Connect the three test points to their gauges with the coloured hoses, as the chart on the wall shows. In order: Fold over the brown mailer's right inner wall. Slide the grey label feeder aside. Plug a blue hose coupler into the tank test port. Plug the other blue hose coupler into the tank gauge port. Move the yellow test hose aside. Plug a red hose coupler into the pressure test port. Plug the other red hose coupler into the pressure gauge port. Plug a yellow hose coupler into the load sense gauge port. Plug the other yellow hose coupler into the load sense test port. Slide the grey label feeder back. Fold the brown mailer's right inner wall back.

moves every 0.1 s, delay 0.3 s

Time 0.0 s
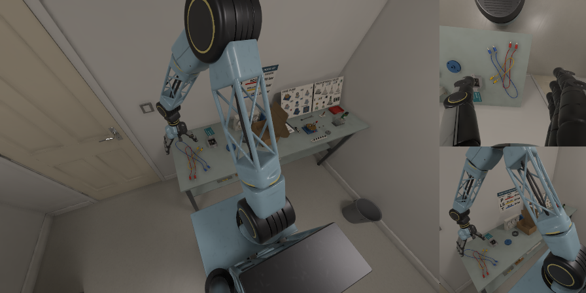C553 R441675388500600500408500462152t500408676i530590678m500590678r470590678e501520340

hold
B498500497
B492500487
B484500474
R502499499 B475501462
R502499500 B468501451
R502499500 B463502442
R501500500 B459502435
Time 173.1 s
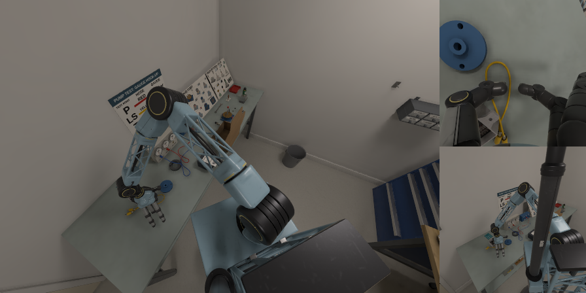C553 R400737318520598500540492409019t500478658i530624657m500520660r470624657e451584363

R501509501
R501511501
R500510500
R500509499
R500506499
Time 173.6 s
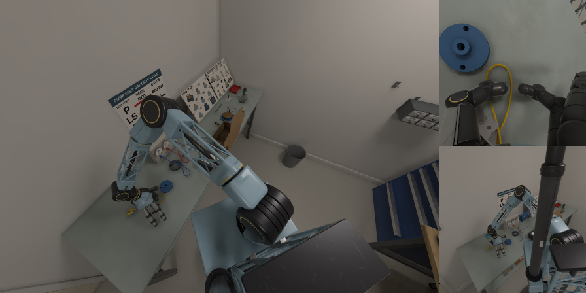C553 R401740319531595506542492410019t500478658i530622659m500520660r470624657e446589359

R500504500t500499501
hold
Rt500501502i500502498m500498500
R501503499t500503502m500495500
R501503499499499499500m500495500
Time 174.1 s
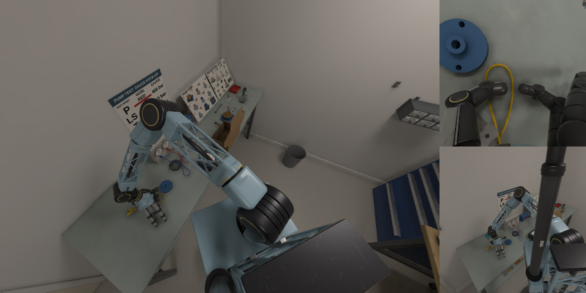C553 R401743319531595506542492410018t500479656i530622659m500520660r470624657e444592358

Rt500503501m500495500
Rt500503501m500495500
Rm500495500
Rt500503501m500495500
Rt500503501m500495500
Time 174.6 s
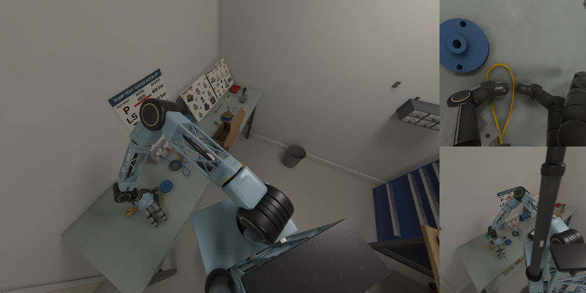C553 R400743319531595506542492410011t500481657i530621660m500515660r470624657e444592358

Rt500503501m500495500
Rt500503501m500495500
Rt500504501m500495500
Rm500496500
Rt500504501
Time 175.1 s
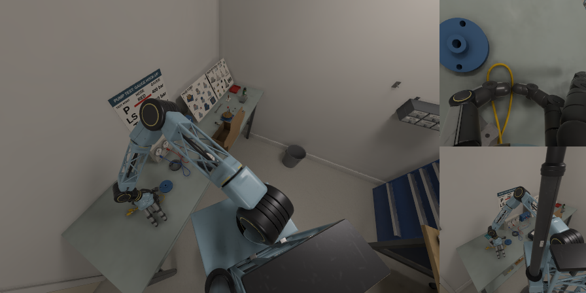C553 R400743319531595506542492410001t500484657i530621660m500508660r470624657e444592358

Rt500501500m500496498
Rt500503498i500499500m500492495r500494505
Rt500505497i500496504m500489493r500493506
Ri500493506r500492506
Ri500493505r500492506
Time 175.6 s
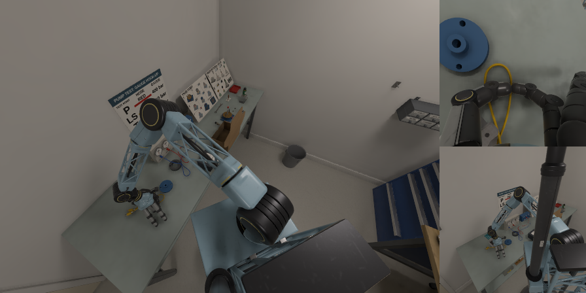C553 R400743319531595506542492410000t500486658i530621660m500506661r470624657e444592358

Ri500493505r500492506
Ri500494504r500492505
Ri500494504r500492505
R501503500t500508497m500486492r500492505
R502501500t500511494i500496502m500481487r500492505
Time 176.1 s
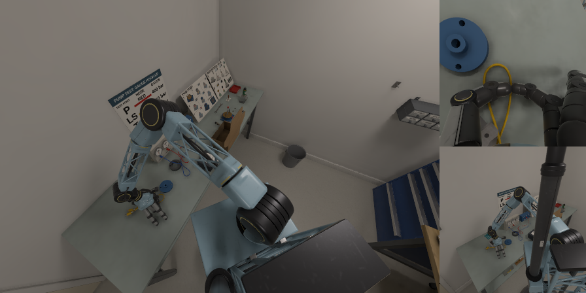C553 R401743319531595506543492410000t500486657i530612668m500506660r470616664e444592359

R502499500r500492505
R502496500i500497501m500481487r500492505
R502494500t500512494i500495502r500492505
R501492499t500512493i500494503r500492505
R501491499i500494503r500492504
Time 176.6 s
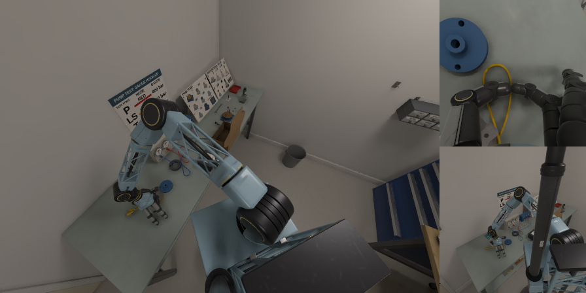C553 R401743319531595505542491410000t500486657i530604672m500505661r470613666e445592359

R501489499t500508496i500494503m500485491r500492504
R502488500t500506497i500495502m500489494r500493504
R502487499
R502488499i500499500m500489493r500496503
R502493500
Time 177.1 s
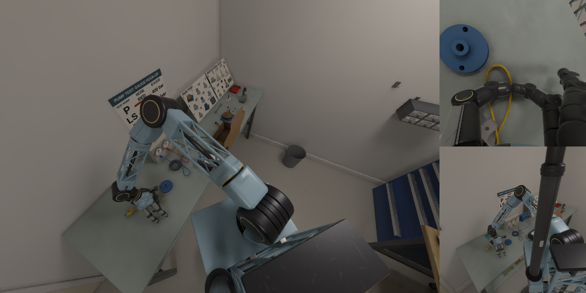C553 R402738318531595506543491410000t500486658i530597676m500505661r470601673e446588359

Rr500498501
hold
hold
R502496499500499500500
R505492497500498500500
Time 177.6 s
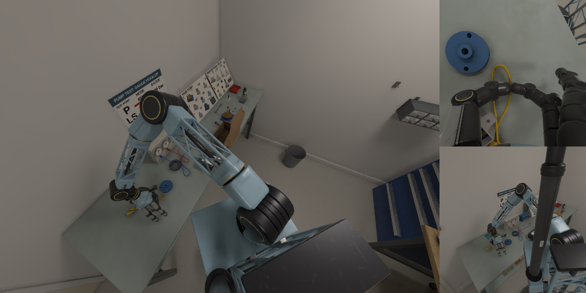C553 R402734318531595506543492410000t500486658i530594676m500505662r470595676e447584359

R509486494500496501500
R514481491500494501500
R517475489500492501500
R519472489500490501500
R521469492500488501500
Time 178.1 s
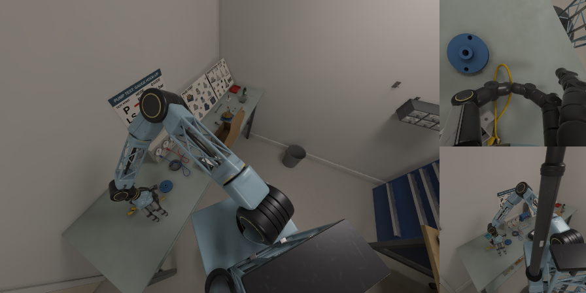C553 R405731317531595507545492411000t500486658i530594676m500505662r470594677e449581358

R522468496499487501500t500507496m500488492
R522467504499484501500
R522466511499481501500t500508495i500501500m500486491
R523465516498479501500t500509495m500485490
R524465518498478501500t500511494m500483488
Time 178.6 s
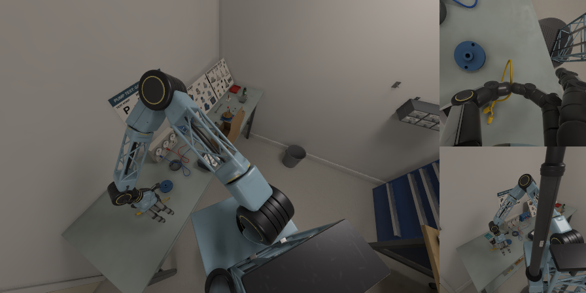C553 R415716313526596512562493422000t500486658i530594676m500505662r470594676e457565356

R524466521498477500500t500512493m500481487e545470508
R522467522498477500500t500513492m500479485e547472507
R521470524498477500500e549474506
R520473525498477500500
R519476527498477500500
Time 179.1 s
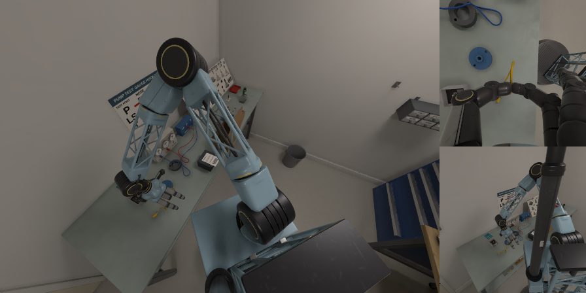C553 R426697321517597518588494453000t500486658i530595676m500505662r470594676e477546359

R518477529498477500500
R518479528498478500500
R517479527498479499500
R514480523498482499500
R510481518498485500500
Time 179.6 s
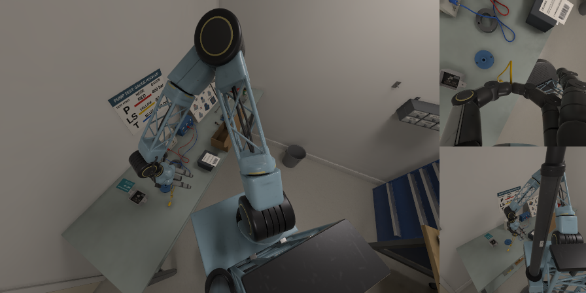C553 R437683335508598520600493495000t500486659i530595676m500505662r470594676e504534361

R507481512499489500500
R504481508500493500500
R502482505500495500500
R502483504500495500500t500510494i500499500m500484489r500499500e517496496
R503484504500495499500t500507496i500498501m500489493
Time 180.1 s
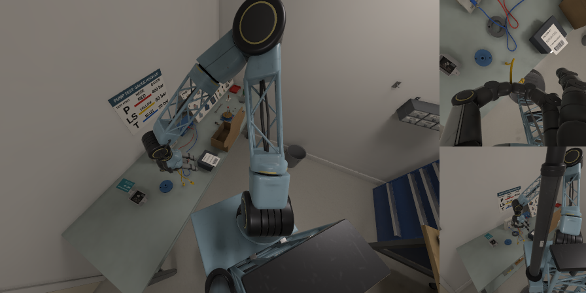C553 R443672346502598519596493526000t500486659i530595676m500505662r470594676e525528360

R503486504500496499500i500499500
R501490502500497500500
R500494501r500501500
R500497500t500508495i500501500m500487491
Rt500509495m500485490
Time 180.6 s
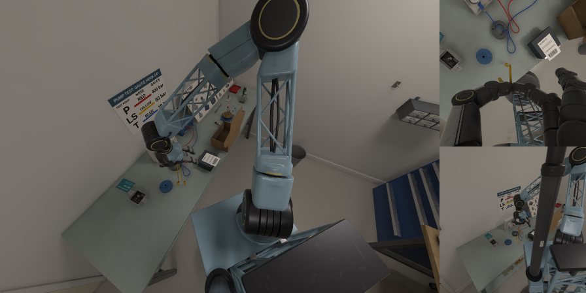C553 R444663348501598519593493535000t500486659i530594677m500505662r470593677e534526357

Rt500510494m500483489
Rt500511493m500481487
Rt500513492m500480485
Rm500479485
hold
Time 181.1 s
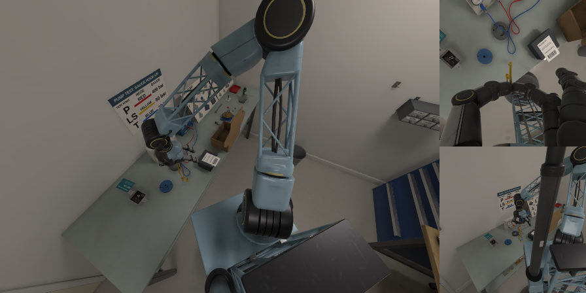C553 R444661348500598519593493536000t500486659i530595676m500505662r470594676e535525357

hold
hold
hold
hold
hold
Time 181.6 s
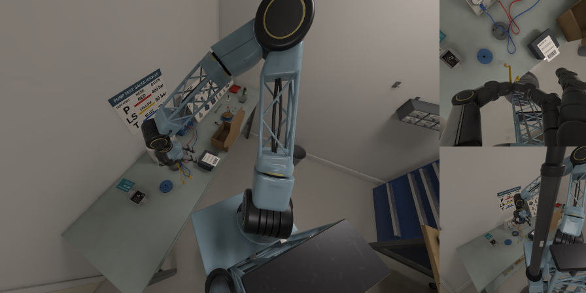C553 R444661348500598519593493536000t500486659i530594677m500505662r470594677e535525357

R500502499
R500505497
R499509495
R498512492
R497517489
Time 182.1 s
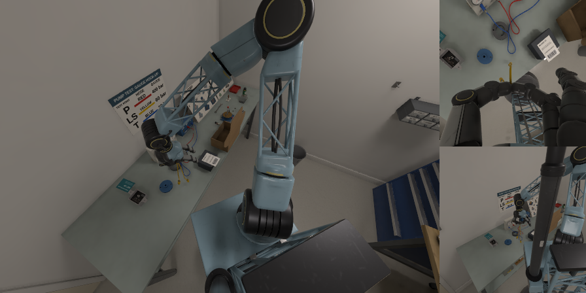C553 R444662348500598519593493536000t500486659i530594677m500505662r470594677e535525357

R497520486500501500500t500510494i500499500m500484489r500499500
R498522484501502500500t500511493m500482488
R498523480501503501500t500512492m500481486
R498524476501504501500t500513492i500501500m500479485r500501500
R498525475501505500500
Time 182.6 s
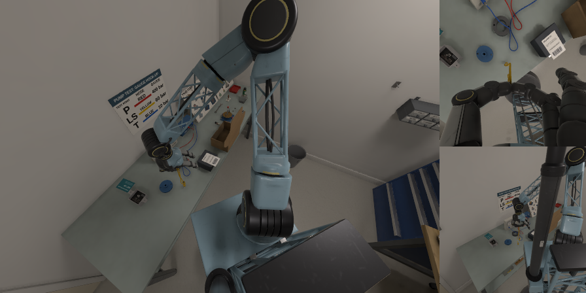C553 R443669343501598519593493535000t500486659i530594677m500505662r470594677e527527359

R498525475501505500500e463513505
R498525475501505501500e463516506
R498526475501505501500e462517504
R497526474501505500500
R494525475501506500500
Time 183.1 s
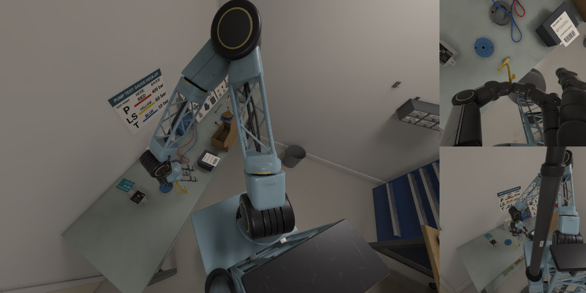C553 R442683331502598521596492528000t500487659i530595677m500505662r470595677e510532361

R492525477501506500500
R490526479501506500500
R487526479501507501500
R485526479501507501500e460530499
R485525480501507500500
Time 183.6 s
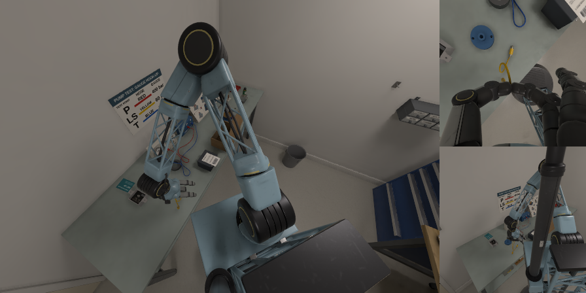C553 R440697318503597523598492517000t500487659i530595677m500505662r470594677e487543362

R485526480501507500500t500512492m500481486
R484526480501507500500t500511493i500499500m500483488
R484525480501507500500t500512493m500482487
R485523482501506501500t500513492m500480486
R487521485501505501500i500501500m500479485
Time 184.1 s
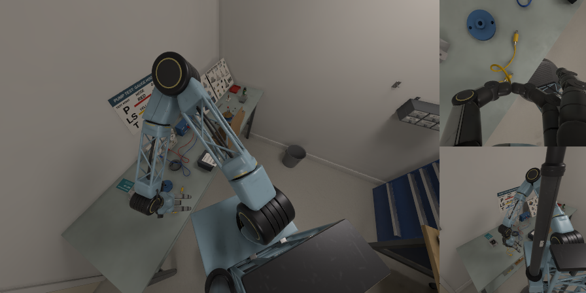C553 R432711307506597524600493504000t500486659i530595677m500505662r470594677e466558360

R487519486500505500500
R487517488500504500500t500512492m500481486
R488516489500503501500t500509495i500499500m500486491r500499500
R489515489500503501500t500507496m500489493e485519494
R489515489501504500500e485520494
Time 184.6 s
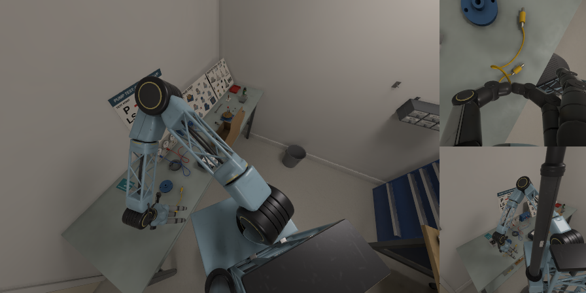C553 R424723298509597524599492493000t500487659i530595677m500505662r470594677e450572354

R488516490501504500500r500501500
R487516489500504501500i500501500
R489514490500503501500
R491511492500502500500
R494508495500502500500
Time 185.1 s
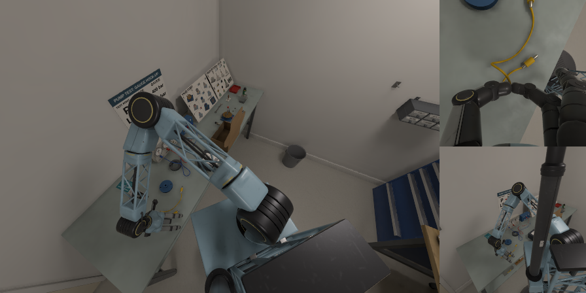C553 R418732293511596525599492486000t500486659i530593677m500505662r470594677e442582350

R496506497
hold
hold
R500500500
hold
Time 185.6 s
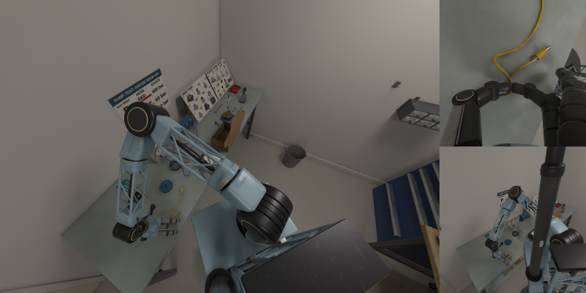C553 R414737289512596524598493481000t500486659i530595677m500505662r470595677e437588347

Ri500500499r500500499
Rt500502497i500508496m500496495r500508496
Rt500492499i500517491m500510497r500517491
Rt500486499i500523487m500519498r500523487
Rt500485501i500519488m500520500r500518488
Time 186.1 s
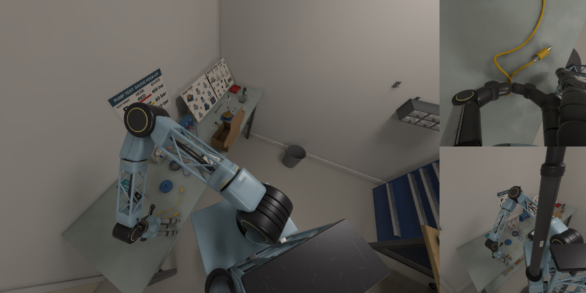C553 R414738289512596524598493481000t500486659i530594677m500505662r470594677e437588347

Rt500490500i500513490m500515501r500513490
Rt500495500i500508493m500506500r500509492
hold
Ri500505496
Rr500501499
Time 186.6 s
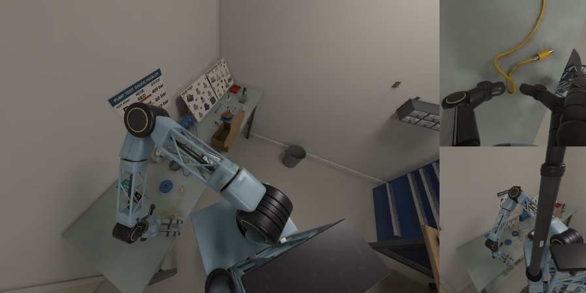C553 R414738289512596524598493481028t500473658i530620661m500525660r470619662e437588347

hold
Rt500501500i500501499
hold
hold
R500496500
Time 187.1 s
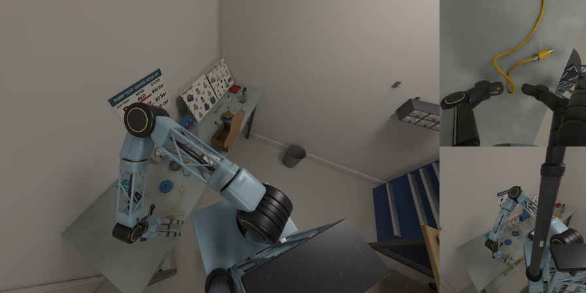C553 R414738289512596524598493481032t500471658i530625657m500527660r470625657e437588347

R501491500
R502485502501500500500
R503481505502499499500t500498500m500502500
R507479513506498498500
R512479523510497497500t500498500
R518483534514496497500
R523487544517495496500
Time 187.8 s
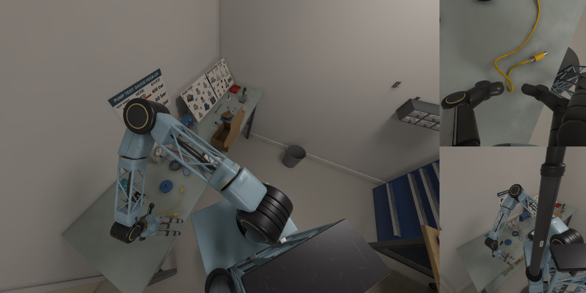C553 R414732290512596526598493482032t500472658i530625657m500527660r470625657e439583347

R525489549519495495500e497490487
R526491549520494495500e494495487
R524493545520494496500e491499486
R521497540518495497500
R516502530514496498500
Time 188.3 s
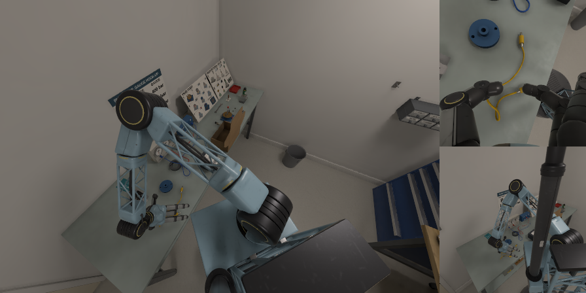C553 R424723309514586550599491488035t500470658i530625657m500528660r470625657e440573342

R511506520509497498500
R506507510505499499500
R502507503
R500505500501500500500
hold
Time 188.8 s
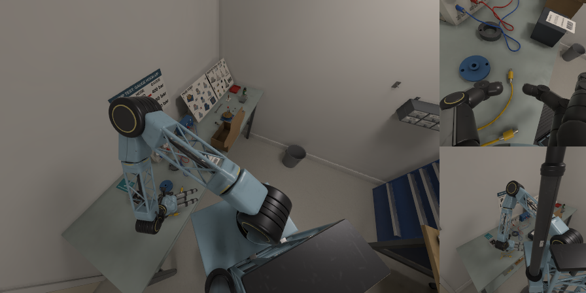C553 R433722329513569571599489494035t500470658i530625657m500528660r470625657e436575338

hold
R501499501
hold
hold
R501504502t500503500m500498500
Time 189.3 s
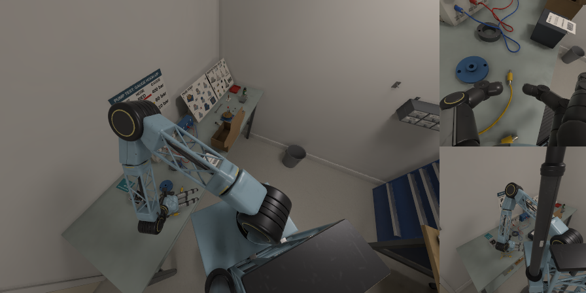C553 R434724329513568573599489493035t500470658i530625657m500528660r470625657e435578337

R501509505t500505500m500495500
R501516510500499500500
R502522513t500502499i500498501m500496498r500499501
R503525513500499500500t500499500i500499500m500499500r500500501
R502525511m500498500
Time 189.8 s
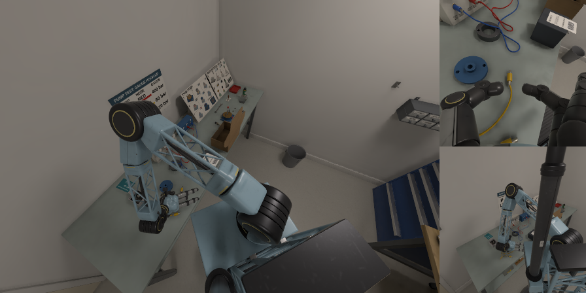C553 R434726331513567573599488493031t500472658i530625657m500527660r470625657e434579338

R501522507499499500500t500503498i500498503m500492497r500495504
R501517504t500501500i500501499m500500501r500499500
R501512502m500502501r500503497
R500509500t500500501r500505496
R500507500
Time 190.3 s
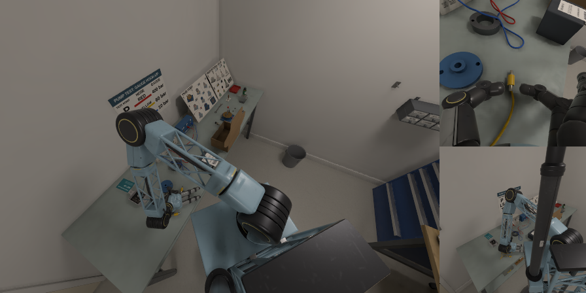C553 R435738336512568573599488495024t500473657i530623657m500521659r470623659e432590341

R501505500i500501500r500503497
R502505499500500501500i500500501r500503497
Rt500501501i500500501m500499500r500501499
Rt500504502m500495500
R502504499
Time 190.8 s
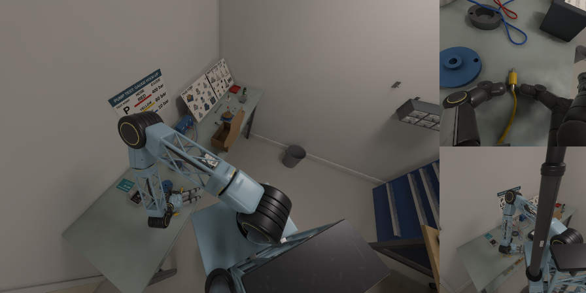C553 R434742337512568573599488496024t500476656i530625656m500523660r470624657e431593341

Rm500495500
Rt500503501m500495500r500498502
Rm500495500
Rt500503501m500495500
Rt500503501m500495500
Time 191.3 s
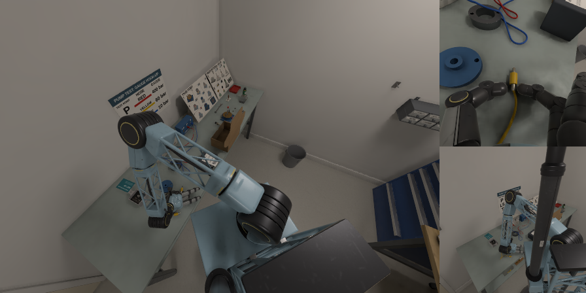C553 R434742337511568573599489496016t500478657i530623658m500518660r470627655e431593341

Rt500503501m500495500
Rt500504501m500495500
Rt500499501m500499500
Rt500503499i500499500m500495497r500497503
Ri500498501m500495497r500495504
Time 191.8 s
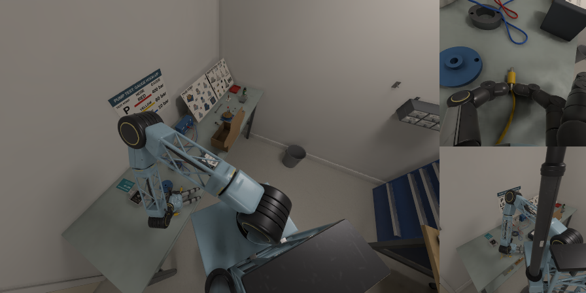C553 R434742337511568573599489496007t500481657i530623658m500511660r470626655e431593341

Rt500503499i500498502r500494505
Rt500502500r500494505
Ri500502498r500493506
Rr500493506
hold
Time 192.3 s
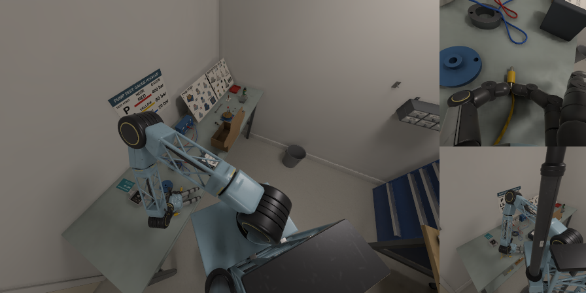C553 R434742337511568572599488496002t500482656i530617663m500508659r470625656e431593341

R502501500r500493506
R502498500
R501491501t500503500r500493506
R500483502m500496498r500493506
R500474505t500504499i500504497m500495498r500494504
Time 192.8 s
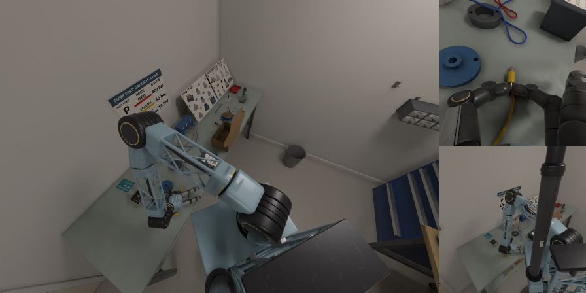C553 R435742337512568572599487496002t500482656i530615665m500508659r470624657e431593341

R499466510t500504498i500502498m500494497r500495504e516467505
R499461518t500505498i500499501m500493497r500493505e523461509
R499459527i500496503m500492496r500492505e529457511
R498459534t500506497i500492505r500492505
R497460538500499500500i500494504m500491495r500492505
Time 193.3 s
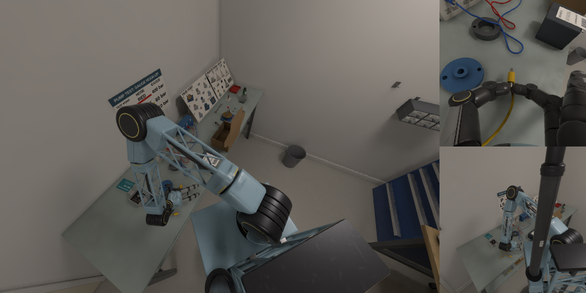C553 R435731339511568573599488496001t500483658i530617664m500507659r470614665e436582342

R498466542500496499500i500494504r500492505
R498472546501493499500t500508496i500493504m500490494
R498482550501489500500t500507497m500490495
R498490553501485500500t500508496m500489494
R499496556500481500500t500509495i500495502m500486492r500499500
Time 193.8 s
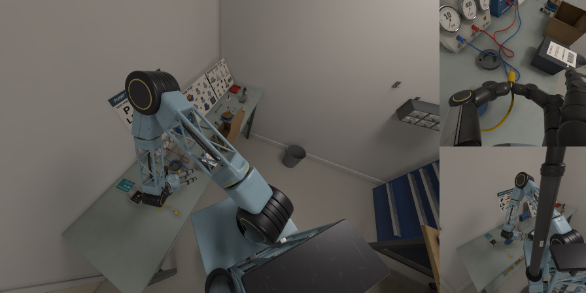C553 R433711357510568573599488498001t500483658i530609669m500507660r470603673e454559348

R499499557500479500500t500510494m500485491
R499501557500479500500t500511494i500496502m500484490
R499503556500479501500r500499500
R499507553500477501500t500512493m500483489
R499512549500476501500m500482489
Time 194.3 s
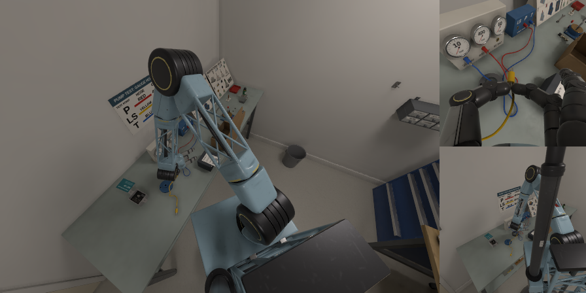C553 R431705386490568573596486526001t500483658i530599674m500507660r470599675e471549356

R500517543500476501500t500513492i500499500m500481488r500499500
R500521539500476501500
R499525536501475500500t500514492i500498500m500480487r500498501
R496529534501475500500
R492531529502478499500
